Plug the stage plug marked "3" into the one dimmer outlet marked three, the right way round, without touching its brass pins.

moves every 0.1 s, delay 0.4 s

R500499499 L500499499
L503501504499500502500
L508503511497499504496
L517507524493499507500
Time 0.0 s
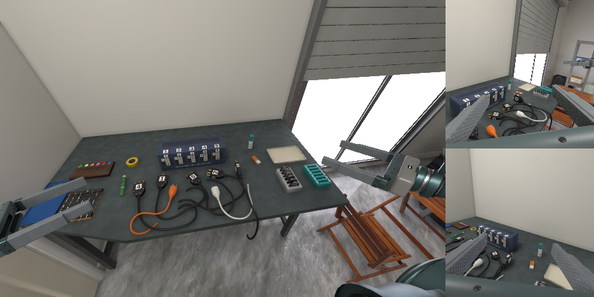C541 R584586344435517574576509564128e629631231 L416587309574511567567473431128e382644210

L525510535490498511488
L532513544487496514500e473477554
L536515547486494515492e478476566
L540516547486492515500e489478575
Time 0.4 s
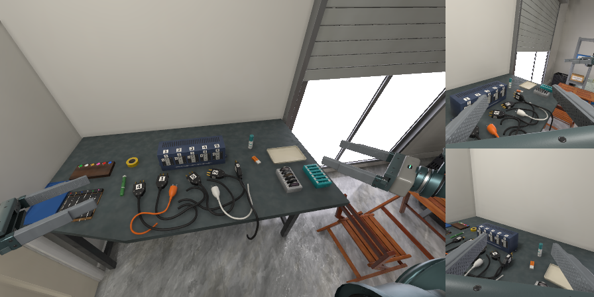C541 R584586344435518574576509564128e629631232 L418589313573516567568473432128e379642214

L542516545486491515491e501479581
L544516542487489515500e515482585
L545517540487487514492e528485585
L547519536488485513500e540488581
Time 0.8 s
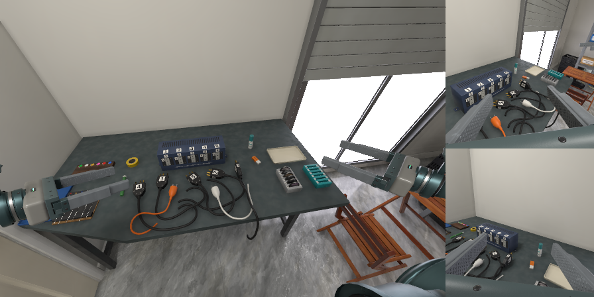C541 R584586344435518574576509564128e630631231 L430594329565538566576474440108e371635235

L549519534490484512492e540483574
L550520530491484511500e532475567
L550521528493483511492e526466562
L550523524495482510500e527463558
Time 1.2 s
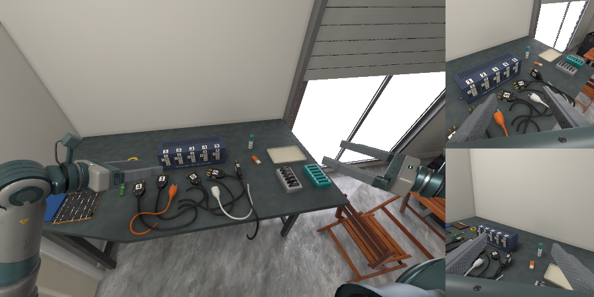C541 R584586344435518574576509564128e629631231 L446601343547559566587480456091e379629263

L551525522496482509492e531463555
L551528520498483507500e535465550
L550530519499484506491e539467546
L549532518501484505500e543467542
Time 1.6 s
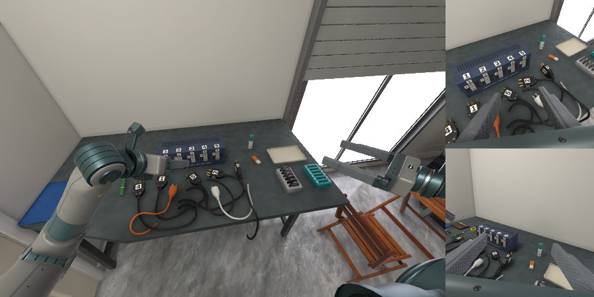C541 R584586344435518574576509564128e629631231 L463608354525570567596489476075e390620285

L549533517502485504492e546467539
L548535517503486504500e549467535
L547537517504488503492e551470530
L546539517505489502500e553472525
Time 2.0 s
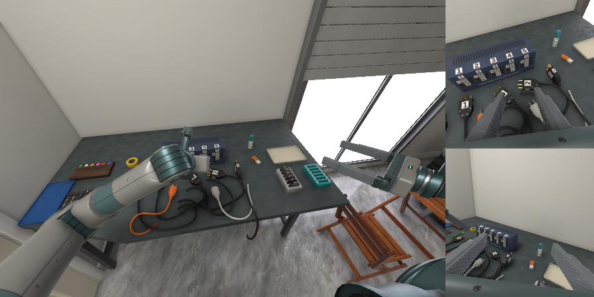C541 R584586344435518574576509564128e629631231 L481619361505572569600497497058e403608302

L545540517505491502500e556473521
L543541517506492501500e558475517
L542543517506494501500e560477513
L541544518507496500500e561480508
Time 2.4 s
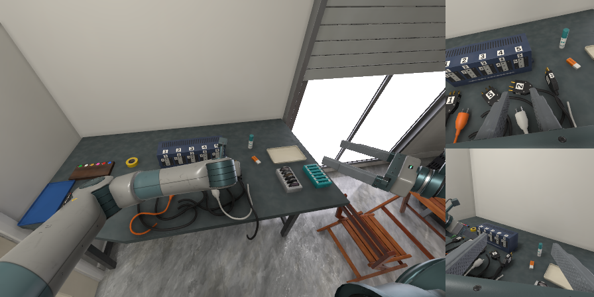C541 R584586344435518574576509564128e629631231 L498632367490569572599501513042e420597313

L538543519507497500500e561491501
L532537516506498499500
L525529512505499499500
L516518507
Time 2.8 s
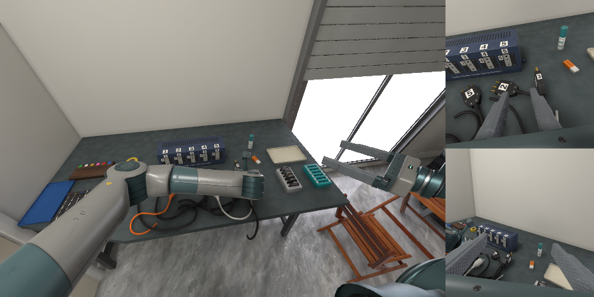C541 R584586344435518574576509564128e629631231 L512647374482562576598502522042e441589318

hold
hold
hold
hold
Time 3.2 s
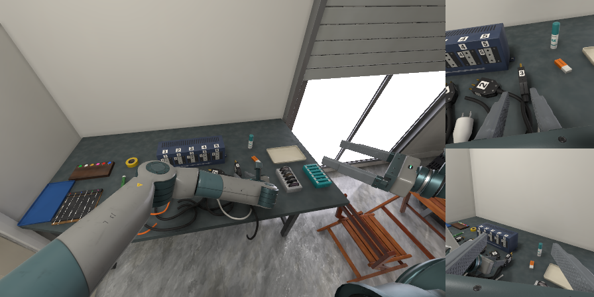C541 R583586344435518574576509564128e629631231 L522658379480557580597501524042e455591315

hold
hold
L500499498
L499498497
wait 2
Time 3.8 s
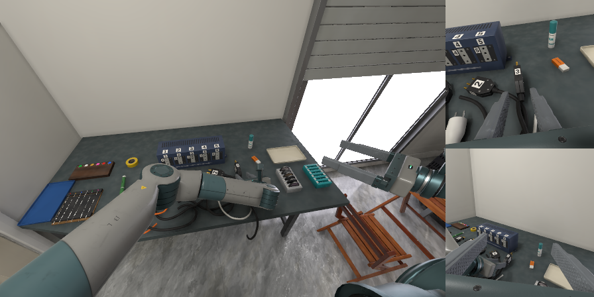C541 R584586344435518574576509564128e629631231 L522659380481557580597500524042e456592315

hold
L498504507
L496509515
L494515523
L493518526
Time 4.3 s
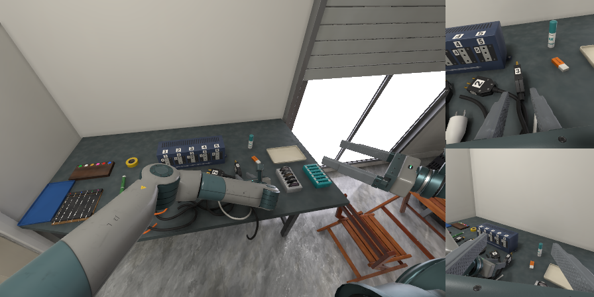C541 R584586344435518574576509564128e629631231 L522659379481557580597500524042e456592315

L494517524
L495513520
L496508512
L497504506
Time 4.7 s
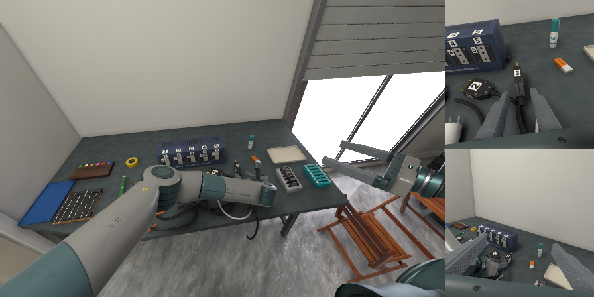C541 R584586344435518574576509564128e629631231 L521663386480557580597500524042e457594314

hold
hold
hold
L499499499500500500460
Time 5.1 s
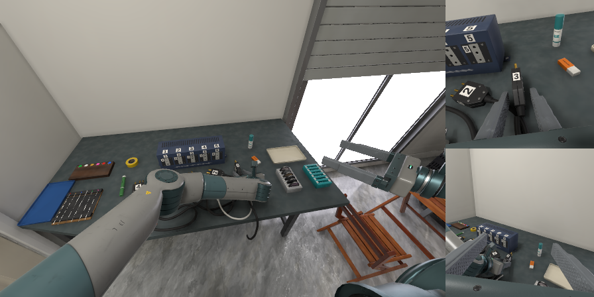C541 R584586344435518574576509564128e629631231 L520668392480557580597500524042e458596313

L499499499500500500460
L499499500500500500460
hold
hold
hold
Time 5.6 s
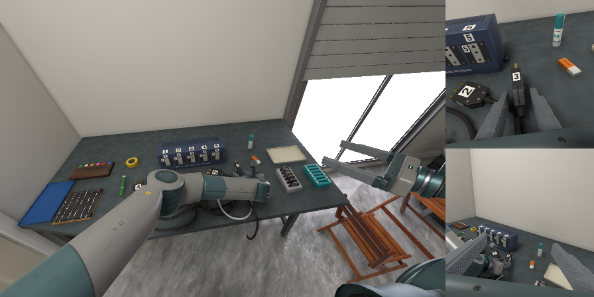C541 R584586344435518574576509564128e629631231 L520668392481557580597500524024e458596313

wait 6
L498490494498501499500
L497481487495502499500
L496467477490504498500
L495457470486505497500e467467516
L489451465484505497500e460461516
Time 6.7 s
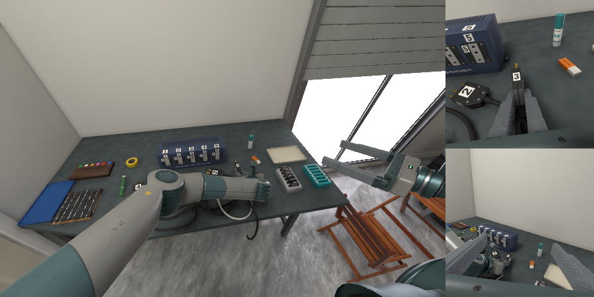C541 R584586344435518574576509564128e629631231 L520668392481557580597500524018e458595313

L480451463484505497500
L465460466487505498500
L451470470490504499500
L440483477
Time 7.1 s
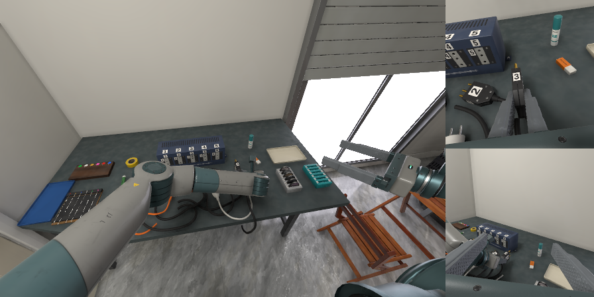C541 R583586344435517574576509565128e629631230 L518657385486567573598500519018e446585318

L435491481497501500500e434490492
L432497485e435492488
L432500487e435493484
L433504493500500500500e440496481
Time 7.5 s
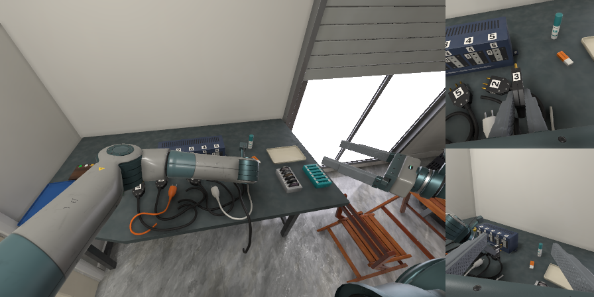C541 R584586344435517574576509564128e628631231 L506644374492577564599500513018e425577320

L438510501502499500500e448500480
L449518515505498501500
L462525527507497501500
L475529536508497502500
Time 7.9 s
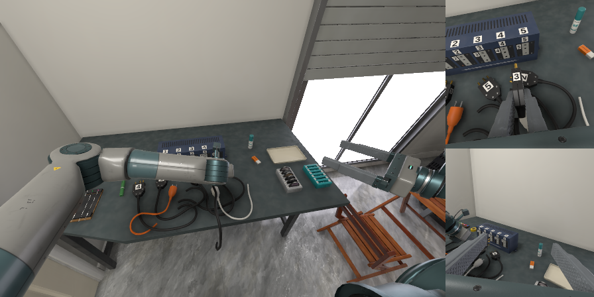C541 R584586344435517574576509564128e629631231 L483643369492577563599500512018e403575315

L483529538508497502500
L489521534506498501500e509515500
L493512527504499500500e508506502
L496503517e505501502
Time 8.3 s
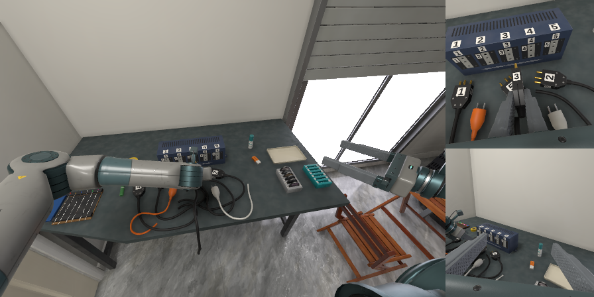C541 R584586344435518574576509564128e629631231 L467650375490574567599500515018e394579310

L498499507501500500500
hold
hold
hold
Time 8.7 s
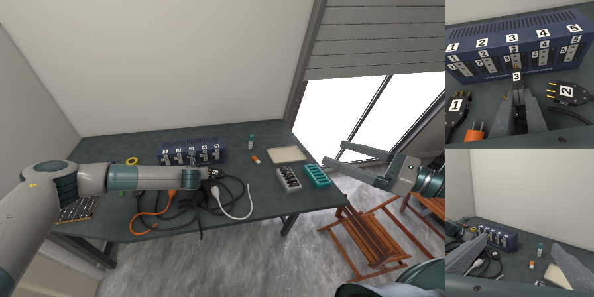C541 R584586344435518574576509564128e629631231 L463658387487569571599500517018e396583310

hold
hold
hold
L500499501
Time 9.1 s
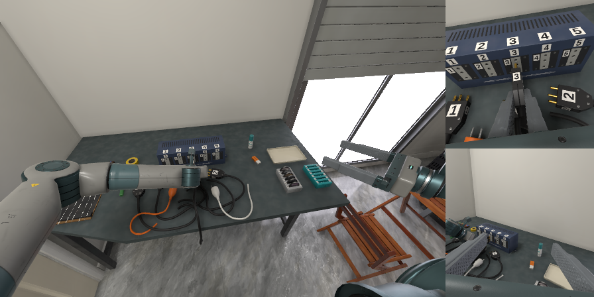C541 R584586344435518574576509564128e629631231 L463658388487569572599500517018e396583310

L500499503
L500499506
L499498508
L497498511
L496498512
L497499514499501499500
L497498516
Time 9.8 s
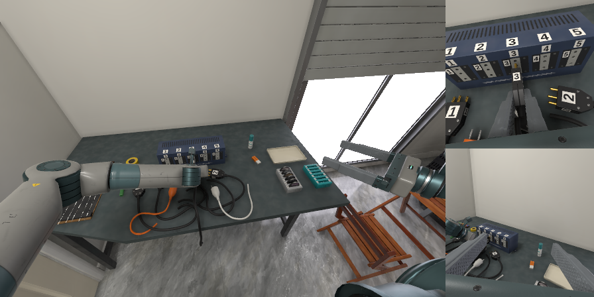C541 R584586344435518574576509564128e629631231 L463658390487569572599500517018e397583311

L496499518
L496499518
L496499517
R499500501 L496499515
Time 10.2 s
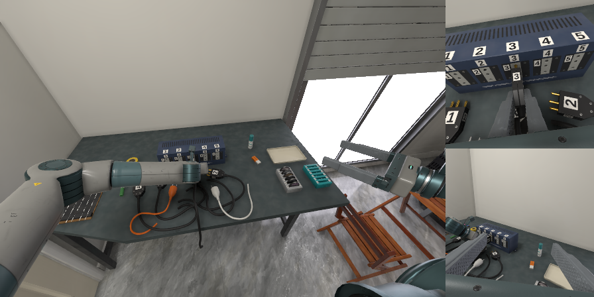C541 R584586344435517574576509564128e629631231 L462658394488569571599500517018e398583312

L498499507e501498501
L499499503e500498501
L500499500
L500499496
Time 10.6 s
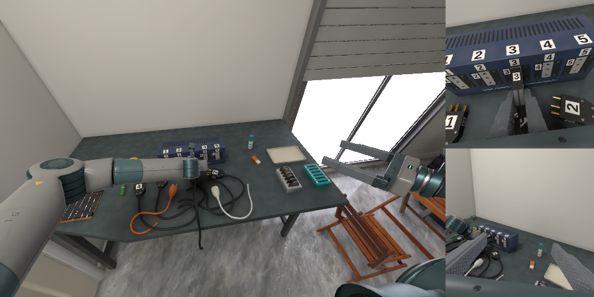C541 R584586345435517574576509564128e629631232 L462658397488570570599500517018e399583313

hold
hold
R499498497
hold
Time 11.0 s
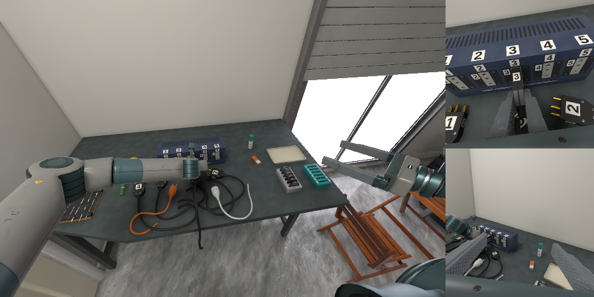C541 R584586344435518574576509564128e629631231 L462657395487570571599500517018e398582312

hold
L500498497501500500500
L500499499501500500524
hold
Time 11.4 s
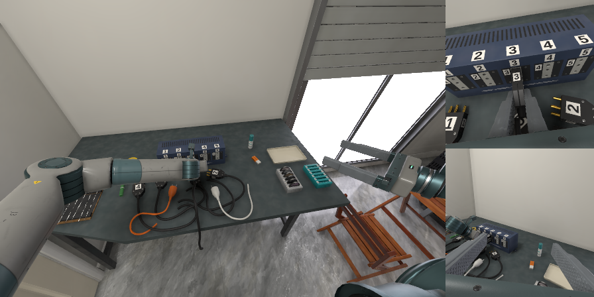C541 R584586343435518574576509564128e629631230 L462657395488569571599500517018e398582311

hold
hold
L499499499
L500493493
L501485486
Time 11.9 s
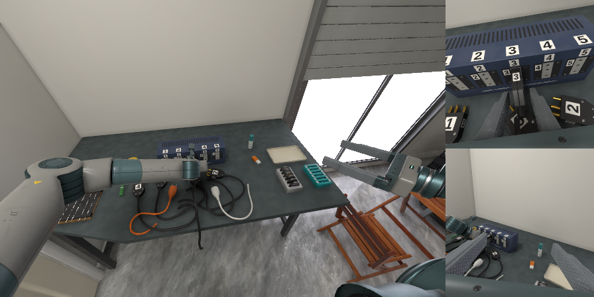C541 R584586343435518574576509564128e629631231 L462657395488569571599500517042e398582311

L499472477
L495462471e482478497
L486453470e474470494
L478449473e469466491
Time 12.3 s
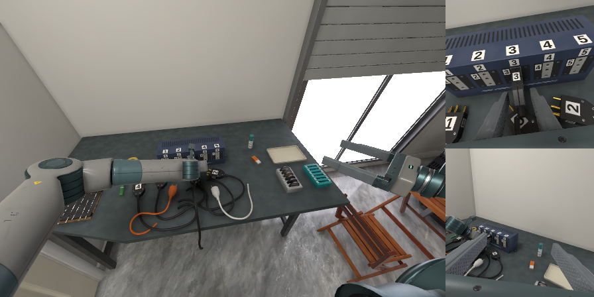C541 R584586344435518574576509564128e629631231 L462656394488569571599500517042e397581311

L473449477e467466488
L473452480e469467487
L478460484
L484470488
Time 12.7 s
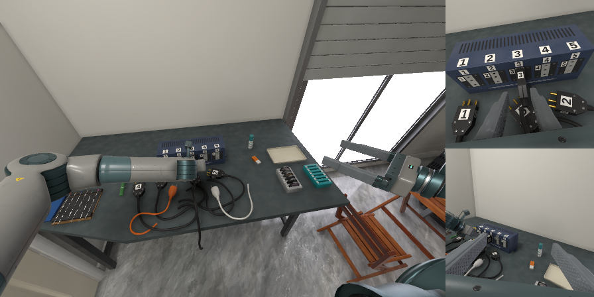C541 R584586344435517574576509564128e629631231 L460644385488569572599500516042e389573309

L491483493
hold
hold
hold
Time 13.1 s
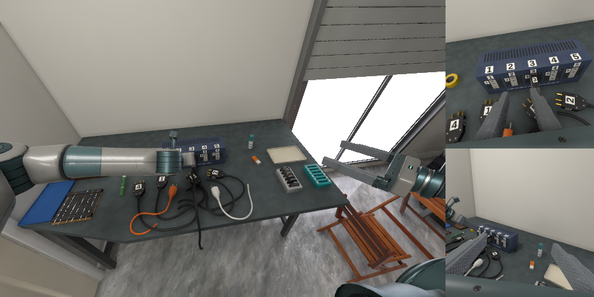C541 R584586344435517574576509564128e629631231 L451628379488569572599500516042e380563305

hold
hold
hold
hold
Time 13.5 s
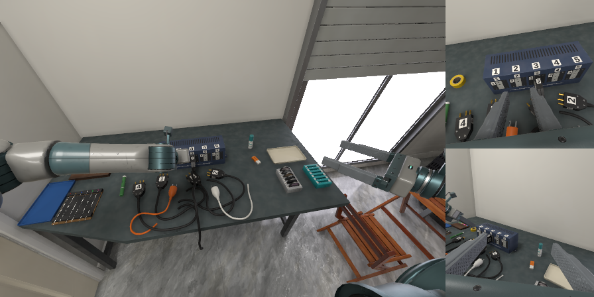C541 R584586344435518574576509564128e629631231 L450626378488569571599500517042e378562304

hold
hold
hold
hold
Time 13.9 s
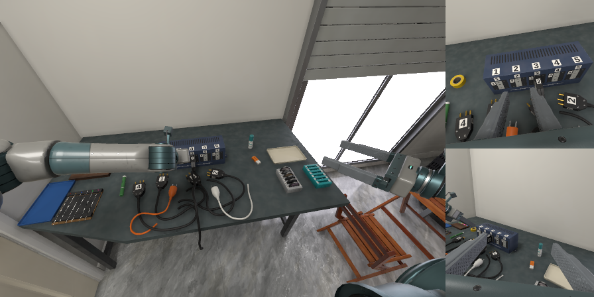C541 R584586344435518574576509564128e629631231 L450626378488569571599500517042e379562304

hold
hold
hold
hold
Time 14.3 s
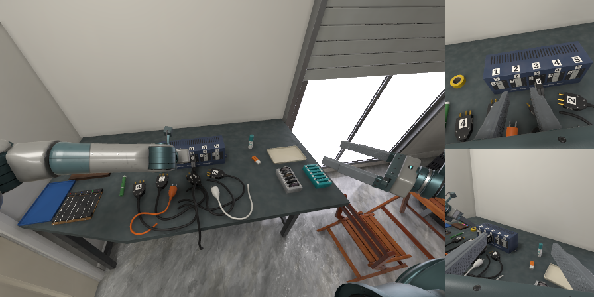C541 R584586344435518574576509564128e629631231 L450626378488569571599500517042e379562304

done
